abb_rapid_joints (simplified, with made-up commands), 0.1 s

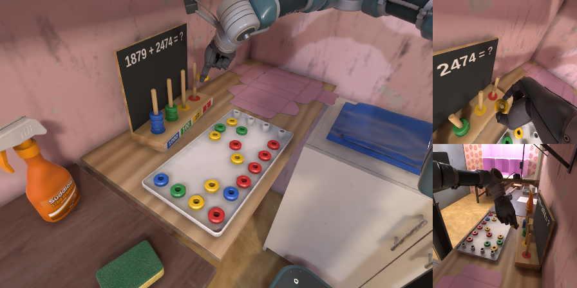R joints 97 26 -103 100 -127 90 -40, 619 -48 162, 31 20 -93, 55 -83 0, 17, tips 15 24 124, 15 67 125, 7 45 63, -10 42 56, -22 42 51. Torso joints 692. Camera 170 425 457, 48 -59 -65, -74 -67 6
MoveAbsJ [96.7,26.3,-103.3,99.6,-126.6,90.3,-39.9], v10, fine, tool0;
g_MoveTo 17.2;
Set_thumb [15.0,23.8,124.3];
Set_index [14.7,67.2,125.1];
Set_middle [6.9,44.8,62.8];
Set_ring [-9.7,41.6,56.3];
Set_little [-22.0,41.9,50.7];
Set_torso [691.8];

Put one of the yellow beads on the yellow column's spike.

MoveAbsJ [97.8,23.6,-102.2,91.9,-125.2,88.2,-45.0], v400, fine, tool0;
g_MoveTo 2.3;
Set_thumb [16.3,35.6,121.3];
Set_index [16.7,56.2,122.5];
Set_middle [6.9,44.8,62.7];
Set_ring [-10.7,43.5,55.5];
Set_little [-21.7,41.9,50.6];
